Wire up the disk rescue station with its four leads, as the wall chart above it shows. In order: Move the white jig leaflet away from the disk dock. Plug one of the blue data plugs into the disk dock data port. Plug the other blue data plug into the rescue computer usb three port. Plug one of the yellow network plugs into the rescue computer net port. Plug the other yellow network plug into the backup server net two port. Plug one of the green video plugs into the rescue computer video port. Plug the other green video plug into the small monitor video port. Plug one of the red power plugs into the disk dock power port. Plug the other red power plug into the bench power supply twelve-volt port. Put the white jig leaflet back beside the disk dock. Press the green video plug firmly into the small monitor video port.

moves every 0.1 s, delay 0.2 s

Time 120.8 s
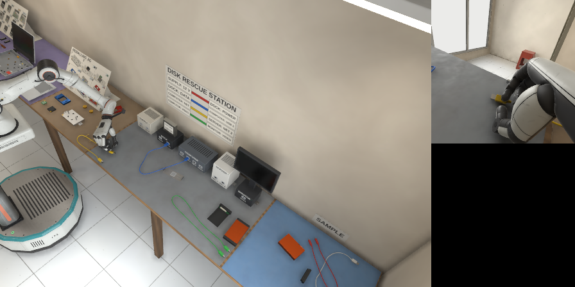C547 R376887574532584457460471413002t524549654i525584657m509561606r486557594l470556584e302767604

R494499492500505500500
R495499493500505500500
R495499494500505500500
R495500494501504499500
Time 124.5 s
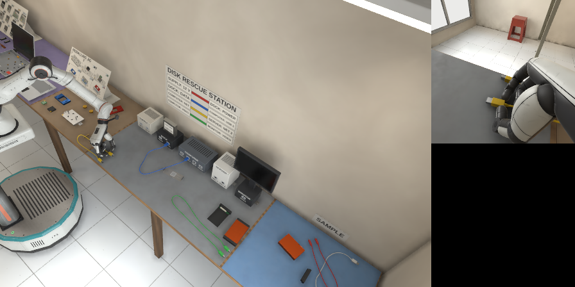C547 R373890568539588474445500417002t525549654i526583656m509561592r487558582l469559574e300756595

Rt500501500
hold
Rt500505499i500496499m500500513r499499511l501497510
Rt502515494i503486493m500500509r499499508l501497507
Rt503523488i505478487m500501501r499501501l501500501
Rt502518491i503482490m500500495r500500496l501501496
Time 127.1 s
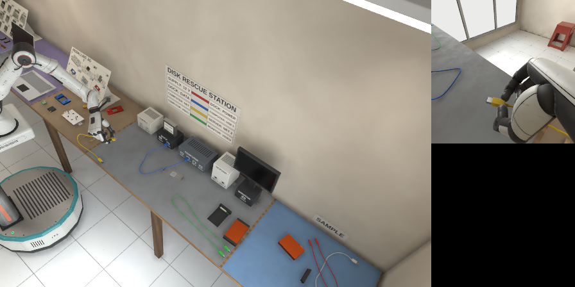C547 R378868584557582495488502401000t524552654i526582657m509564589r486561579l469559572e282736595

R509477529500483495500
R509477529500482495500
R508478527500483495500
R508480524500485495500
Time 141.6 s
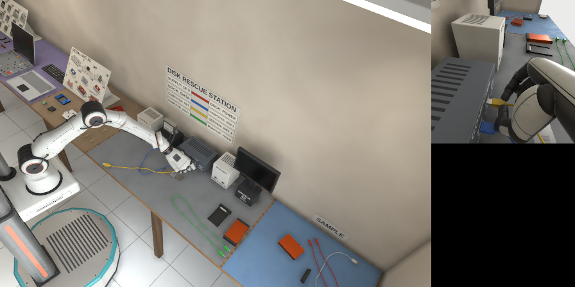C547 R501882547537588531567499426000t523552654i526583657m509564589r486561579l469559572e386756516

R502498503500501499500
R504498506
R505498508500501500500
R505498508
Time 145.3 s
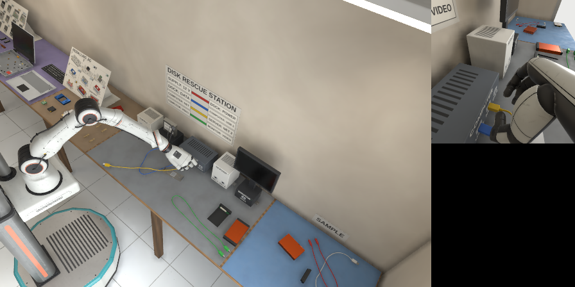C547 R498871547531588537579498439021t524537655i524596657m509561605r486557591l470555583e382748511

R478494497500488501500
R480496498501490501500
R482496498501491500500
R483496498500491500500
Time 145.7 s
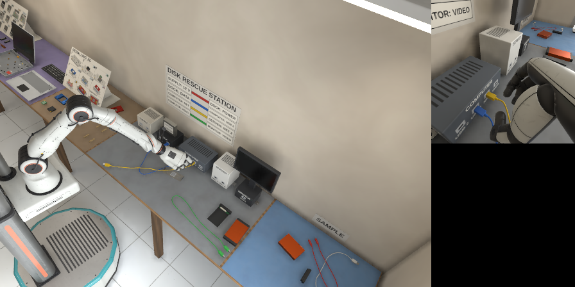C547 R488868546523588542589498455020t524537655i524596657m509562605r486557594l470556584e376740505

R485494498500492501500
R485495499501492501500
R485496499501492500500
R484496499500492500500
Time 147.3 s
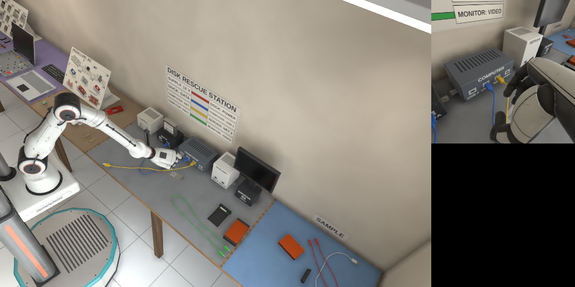C547 R468864545507588547599498490020t524537655i524596657m509562605r486557594l470556584e367730496

R469496498500483501500
R465497498500482501500
R463498498501482501500
R463499498501481501500
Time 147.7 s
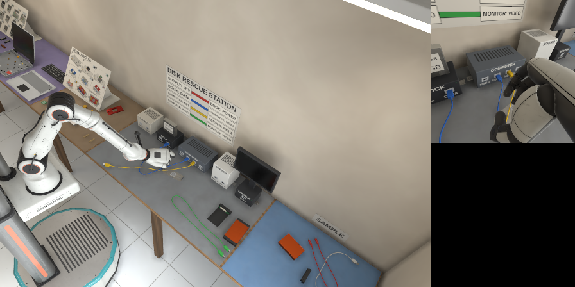C547 R454862544495589546599498514020t524537655i524596657m509562605r486557594l470556584e363726491

R463501498500481501500
R463502499500481501500
R465503499500481501500
R465504498500481501500
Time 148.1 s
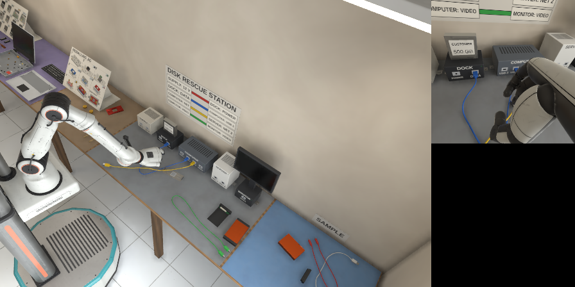C547 R437862543483589543591498540020t524537655i524596657m509562605r486557594l470556584e360725488

R465505498500481501500
R464506498500480502500
R464508499500481502500
R465508499500481501500
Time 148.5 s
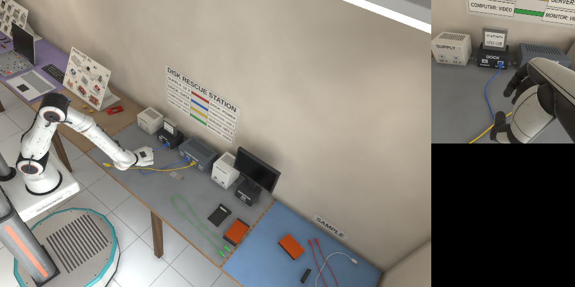C547 R422865541471589536576499564020t524537655i524596657m509562605r486557594l470556584e361725487

R465508499500481501500
R466508499500481501500
R465509499500481501500
R465509499500482501500
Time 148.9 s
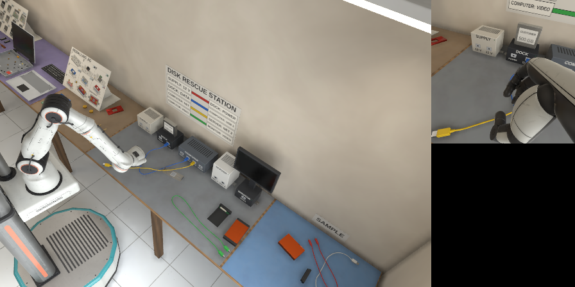C547 R406868540462589526555500583020t524537655i524596657m509562605r486557594l470556584e362726487

R467508500500483501500
R469507500500484501500
R477505500500488501500
R485502500501492501500
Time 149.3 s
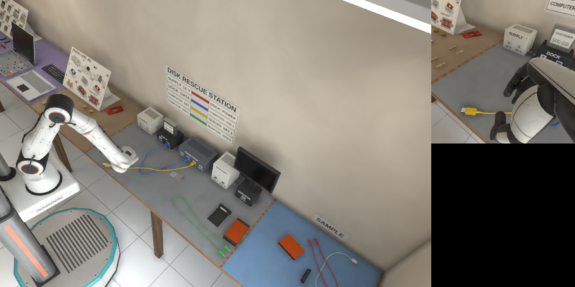C547 R391872539456589515532500595020t524537655i524596657m509562605r486557594l470556584e364727489

R493501499
R498500499500499500500
hold
hold
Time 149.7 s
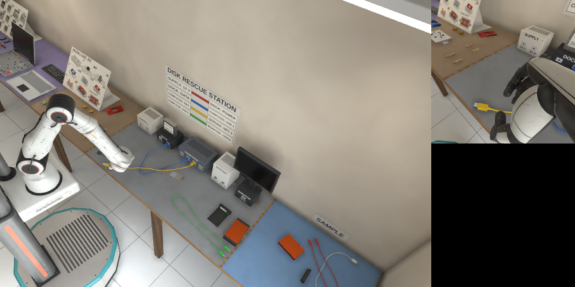C547 R387873539454588512525500597020t524537655i524596657m509562605r486557594l470556584e365727490

hold
R495505503500499500500t500502500i500497500
R489511507500497500500t501505500i501495500
R481519511500495500500i501495500
R476524514500495500500
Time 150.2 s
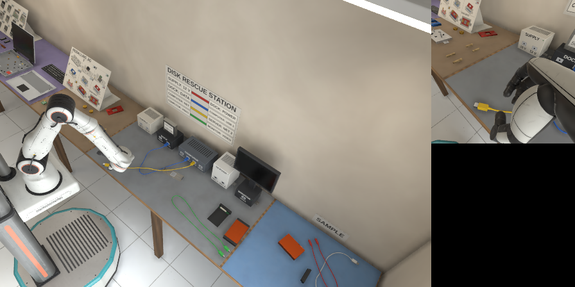C547 R387874539454588511525500597020t524538655i524596657m509562605r486557594l470556584e365728490

R479524512500496500500t500502500
R484522508500497500500t500503498i501493497m500500499r500500499l500500499
R492518504t500498500i500499500m500500501r499500500l500500501
R497515501501500499500t500502499i500497499m500501500r500500499l501500500
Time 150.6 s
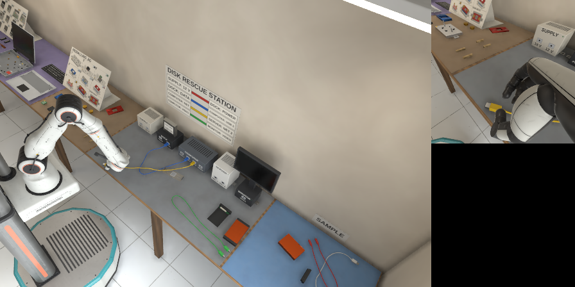C547 R377884545453588507517501599012t525543655i525591657m509562605r486557594l470556584e372734497

R499508500t500499501i499503501m500500501r500500501l500500501
hold
hold
hold
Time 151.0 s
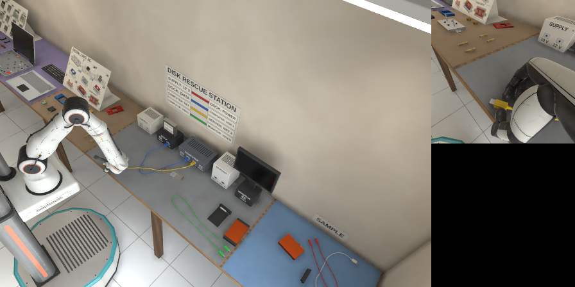C547 R376890545453588507516500599011t525544654i525589656m509562605r486557594l470556585e376737499

Rt500503500i500498500
Rt500505500i501495500
hold
Ri500495500
Rt500502500i500495500
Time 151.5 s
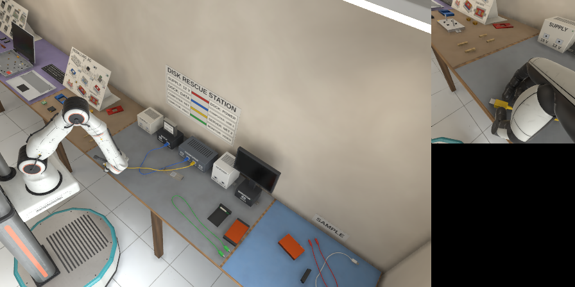C547 R376890545454588507516500599005t525547654i526586656m509561606r486557594l469556585e375737498

Ri500495500
Rt500503500i501495500
Rt500503498i501496498m500501499r500500499l501500499
Rt501514493i502486492m500500496r500500496l501501496
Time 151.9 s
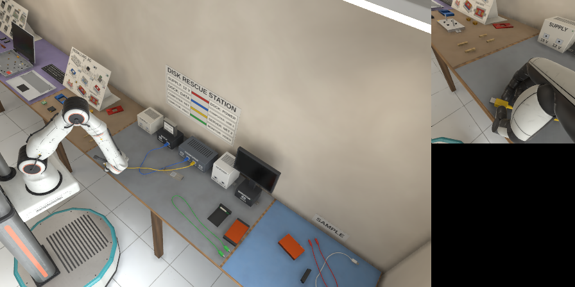C547 R376890545454588508516500599002t525549655i526582657m509561605r486557594l469556585e375737498

Rt503523488i504479486m500500495
Rt502518491i503483490m500500495r500500496l501501496
R500499499t502515493i503485492m500500495r500500496l501501496
Rt501512495i502488494m500500496r500500496
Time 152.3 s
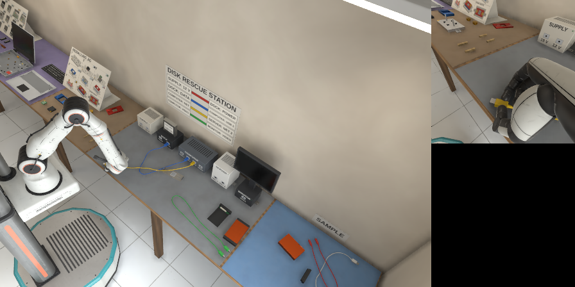C547 R376890545454588508516500599000t525550654i526581656m509562600r486557590l470557581e375737498

Rm500500496r500501496l500501497
Rm500500496r500501496l500501497
Rm500500496r500501496l500501497
Rm500500496r500501496l500501497
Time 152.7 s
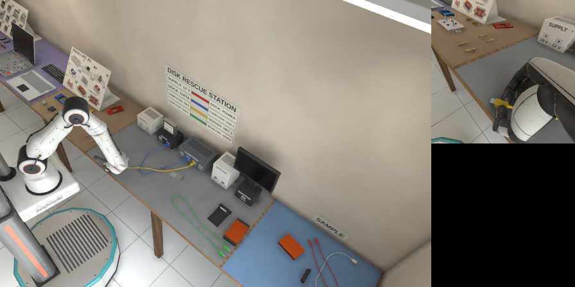C547 R376890545454588508516500599000t524550654i526581656m509562594r486558584l470558576e375737498

hold
Rt502512495m500502498r499502498l500501498
hold
hold
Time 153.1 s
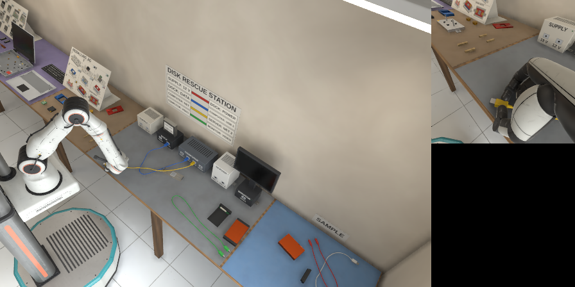C547 R376890545454588508516500599000t525550654i526581656m509562590r486559581l469559573e375737498

Rm500501499r500502499
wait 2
R502493499501502500500
R504486498502504501500
R507478497504506501500
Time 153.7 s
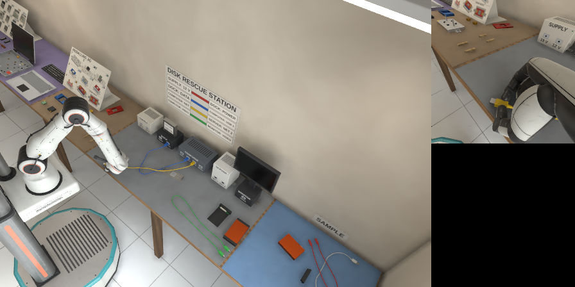C547 R376889545454588508517500599001t525550654i526581656m509564589r486561579l469560572e375736498

R509474497505508501500t502513494i503486493
R513471496505509501500
R515469494506509502500t502516492i503484491
R520464493507511502500t502519491i503482489
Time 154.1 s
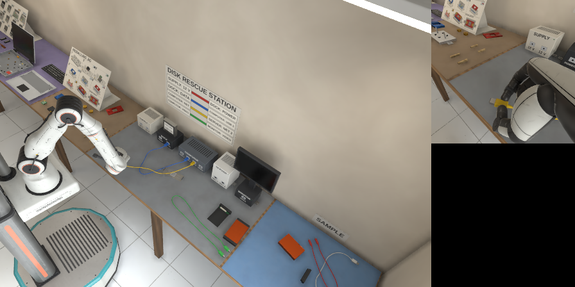C547 R381878545454587520528493596001t525550654i526581657m509564589r486561579l469560572e369730492

R525459492509513503500t503522489i504479487
R526457492509513503500t504524487i505477485
R527456491509513503500t504526485i505474483
R526457492509513503500
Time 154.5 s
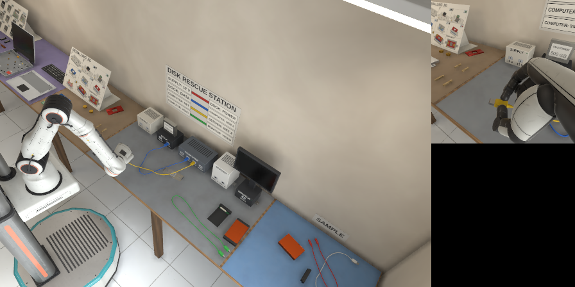C547 R391860543457582538546483587001t525551654i527581657m509564589r486561579l469560572e360724484

R527456492510514503500
R526455492510514503500t504527485
R525457492509514502500
R526455493509514502500
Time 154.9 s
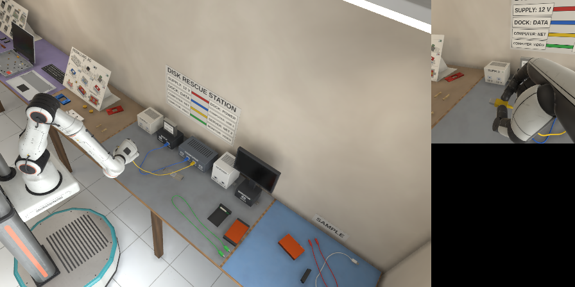C547 R403841540464574557563475573001t525551654i526581657m509564589r486561579l469560572e350720480

R525456493510514503500
R525456493510514503500
R525456493510514502500
R524458493509513502500
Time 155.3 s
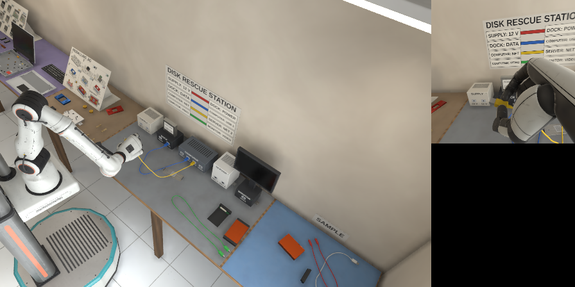C547 R415821538475565572578469554001t525551654i526581657m509564589r486561579l469560572e340716479

R522462494508512502500
R516473496506509501500
R509483498505506501500
R504491499
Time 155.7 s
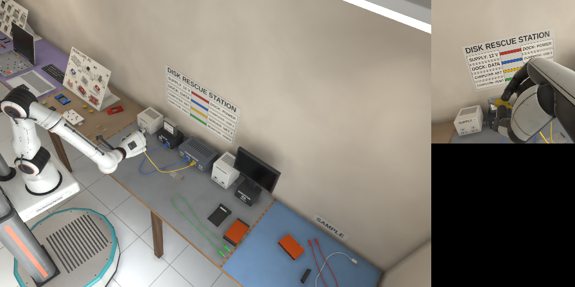C547 R425805536487556582587466537001t525551654i526581657m509564589r486561579l469560572e332715480

R501497500501501500500t504523488i505478486m500500499r499501499l500500499
Rt503519491i504481489m500501497r499501497l500501498
Rt502515493i503485491r499501497
Rt502512494i503488493m500500499r500501499
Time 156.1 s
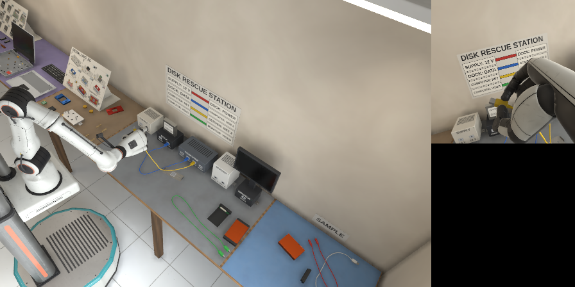C547 R427803536489554584588466533001t525551654i526581657m509565587r485562578l468560571e331714480

Rm500499501r500500501l501499501
hold
R500501500
Rt502512495m500500502l501500501
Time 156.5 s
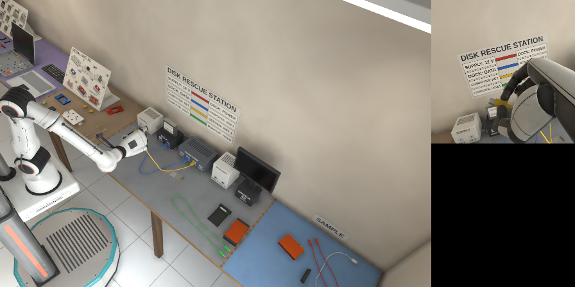C547 R427803536489554584588466533001t525551654i527581657m509564587r486562578l468560571e331714480

hold
R499499500
hold
hold
B501495500
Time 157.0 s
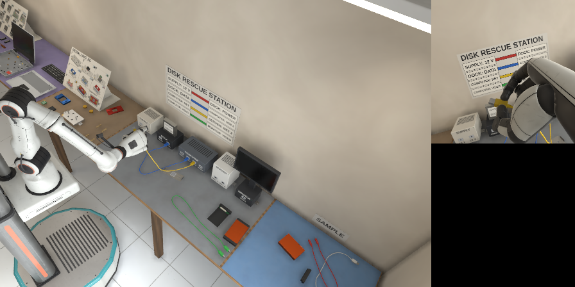C547 R427803536489554584588466533001t525551654i527581657m509564589r486562579l469560572e331714480

B503486500
B506475500
B509465500
B511457499
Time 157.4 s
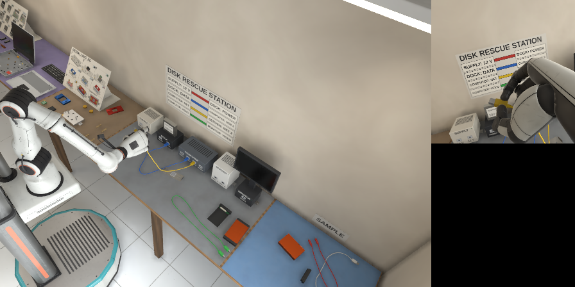C547 R431803533489554584588466533001t525551654i527581657m509564589r486562579l469560572e336714476

B512449499
B513444500
B514440500
B515437499
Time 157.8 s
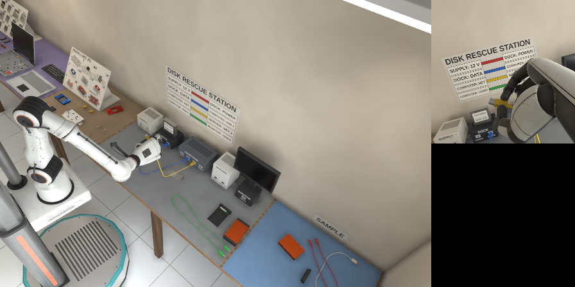C547 R450803521489554584588466533001t525551654i527581657m509564589r486562579l469560572e355714464

B516435499
B516435499
B515438500
B514441500
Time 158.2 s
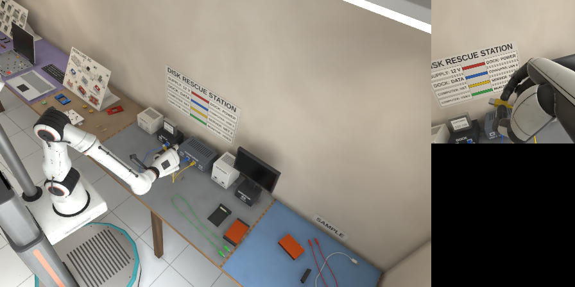C547 R475803505489554584588466533001t525551654i527581657m509564589r486562579l469560572e379714449

B512447499
B511455499
B509463500
B507472500
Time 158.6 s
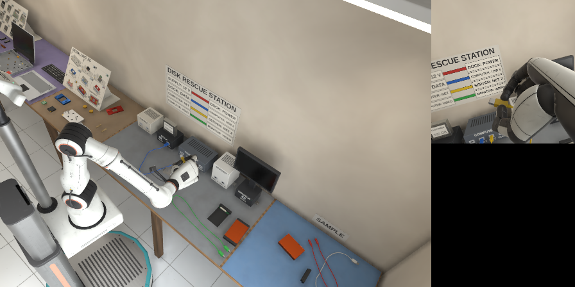C547 R495803491489554584588466533001t525551654i527581657m509564589r486562579l469560572e400714435

B504481500
B502491500
hold
hold
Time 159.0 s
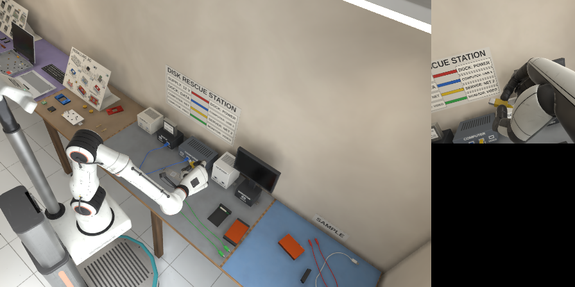C547 R503803486489554584588466533001t525551654i527581657m509564589r486562579l469560572e407714430

B500500500
hold
hold
hold
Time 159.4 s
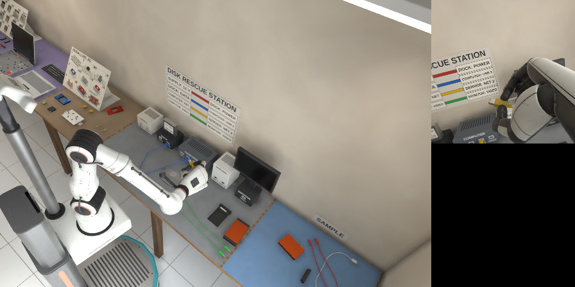C547 R503803487490554584588466533001t525551654i527581657m509564589r486562579l469560572e407714430

hold
R502504501499502501500
R506509502499505502500
R511516505498509503500
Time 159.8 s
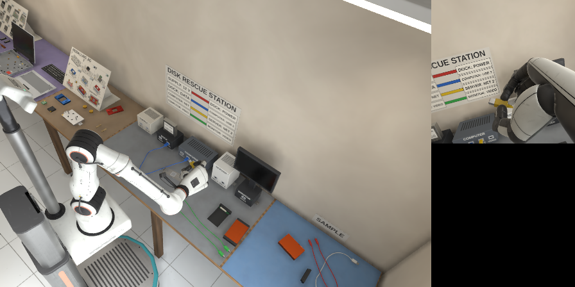C547 R503804487490554584589467532001t525551654i527581657m509564589r486562579l469560572e407714430

R516523506496513504500t503512495i501488493
R519528507495515505500t504515494i502485492
R519531508494517506500t504517492i503483490r500500501
R518531508494518506500t503520490i503480488
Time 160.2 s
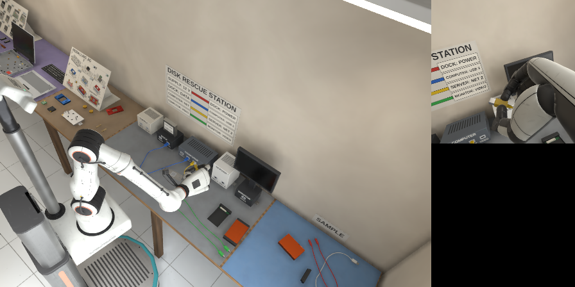C547 R511814489500558582595474518001t526550654i527581656m509564589r486562579l469560572e409715431

R516532507494517506500t503522488i501477485
R514533506494517506500t504525486i500475483
R513533506494517505500t505527485
R510531505495516505500
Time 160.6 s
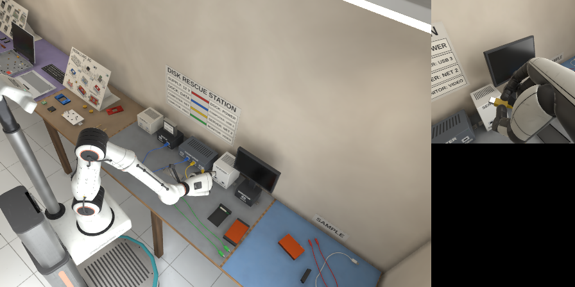C547 R519829492514565575599484496001t527550655i526581656m509564589r486562580l469560572e414716435

R508529505495514505500r500500499
R508528505495514504500
R508526504495513504500
R507527504495513504500
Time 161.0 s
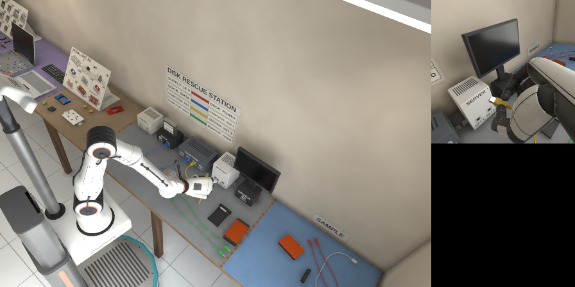C547 R524842494524571566597490476001t527551655i526581656m509564589r486561579l469560572e420718440

R507526504496513504500
R507526504496512504500
R507527505496512504500
R508527505496513504500
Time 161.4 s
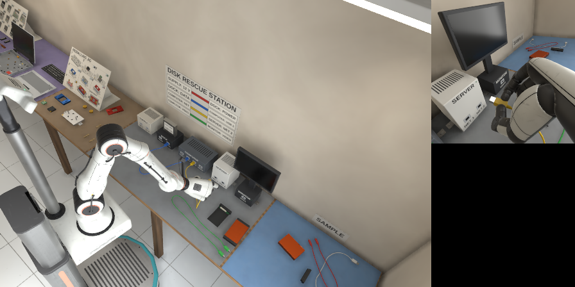C547 R527854495530577557591495459001t527551655i526581656m509564589r486561579l469560572e428722447

R508528505495513505500
R508529505495513505500
R509528505495513504500
R510526507496511503500
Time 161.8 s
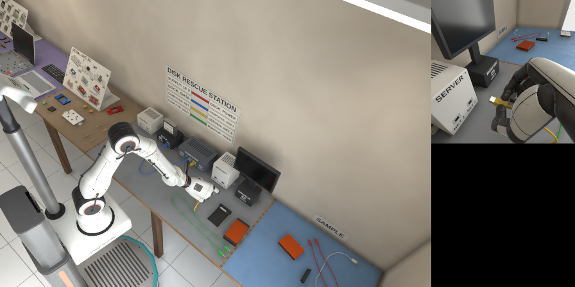C547 R531866497534581547583498445001t527551655i526581656m509564589r486561579l469560572e434726455

R511523510497508503500
R514520514498505502500
R516516518
R514511516
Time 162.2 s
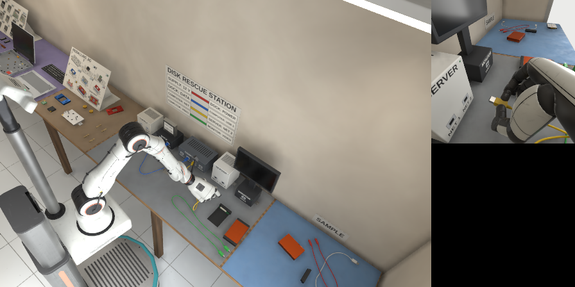C547 R537879501536585538574499433001t527551655i526581656m509564589r486561579l469560572e443737467

R510507511
R505502505
hold
Rt502525486i504476485
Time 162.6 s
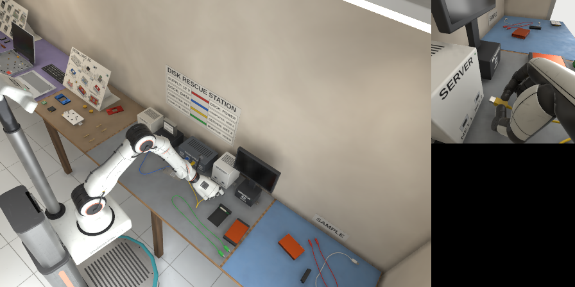C547 R541883507536586537574499433001t527551655i526581656m509564589r486561579l469560572e447743471

Rt502521489i504480488m500500498r499501498l500500499
Rt501517492i503484491m500501497r499501497l500501498
Rt501513494i503488493
Rt500512494m500500501r500501500l501500500
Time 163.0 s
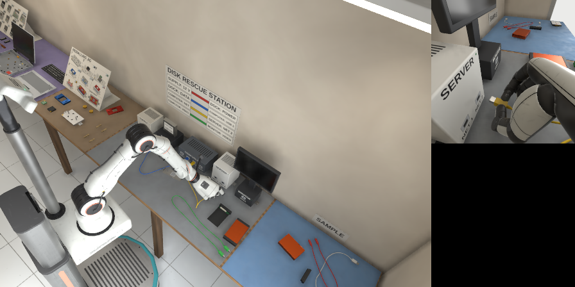C547 R542883507536586537574499433001t527551655i527581656m509565587r485562578l468560571e447742470

R500498499i499488493r500500501l501499501
hold
hold
hold
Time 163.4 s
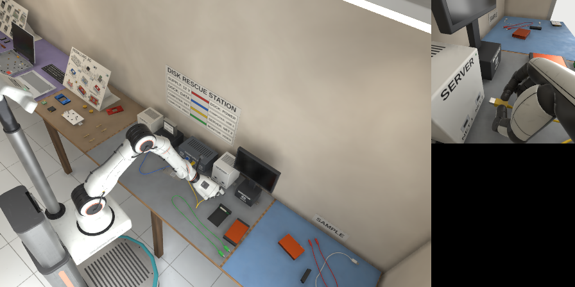C547 R542882507536586537574499433001t526550654i526581656m509565588r486562578l468560571e447742470

R503499502499498500500
R507498505497496501500
R508498507497496502500
R507498507498496501500
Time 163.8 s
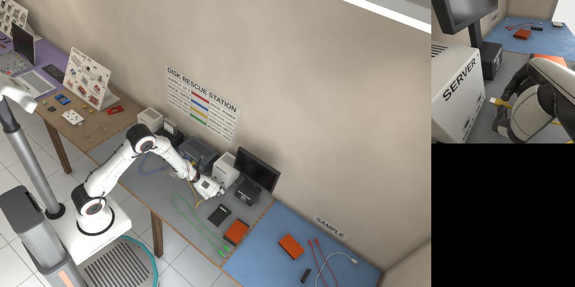C547 R543882508534587537576498435001t526550654i526581656m509565588r486562578l468560571e447743470

R505499505
R503498503499500500500
R502499502
R502499503500500500500t502512495i502488494m500499501r500500501l501499501
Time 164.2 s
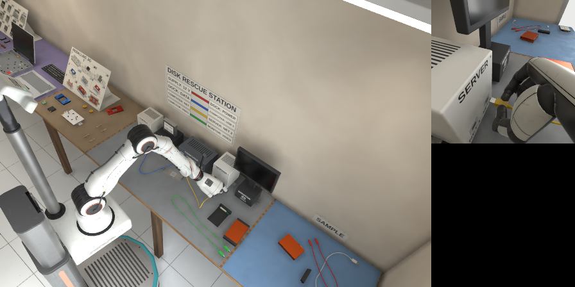C547 R546882510532588535578497437001t526550654i526581656m509565588r486562578l468560571e448744471

R503499503
R503498503
Rt502514494i503487493
Rt503516492i503484491
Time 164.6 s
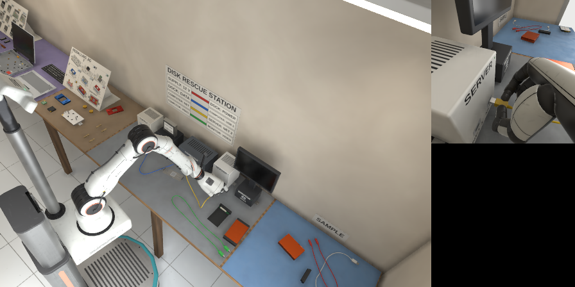C547 R547882511532588535578497437001t525550654i526581656m509564589r486562579l469559572e449745471

Rt504519490i504482489
Rt504522489i505479488
Rt504526486i505476484
R499499499t505527485i506475483
